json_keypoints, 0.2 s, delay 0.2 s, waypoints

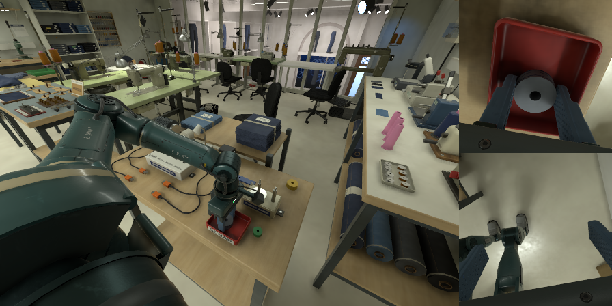R 378 -332 180, 0 0 -100, 0 -100 0, 110. L 333 285 21, -1 1 -100, -99 -16 1, 41. Base. Head 42 35. Camera 95 59 501, 61 55 -57, 67 -74 0
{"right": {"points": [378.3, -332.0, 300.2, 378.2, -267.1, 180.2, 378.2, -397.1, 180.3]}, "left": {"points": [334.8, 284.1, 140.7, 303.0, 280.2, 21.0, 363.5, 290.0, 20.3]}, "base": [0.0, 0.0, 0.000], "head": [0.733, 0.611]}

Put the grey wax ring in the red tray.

{"right": {"points": [378.4, -332.2, 301.0, 378.4, -267.2, 181.0, 378.4, -397.2, 181.0]}, "left": {"points": [334.2, 283.7, 140.8, 297.9, 279.2, 21.0, 368.1, 290.9, 20.5]}, "base": [-0.2, 0.2, 0.000]}
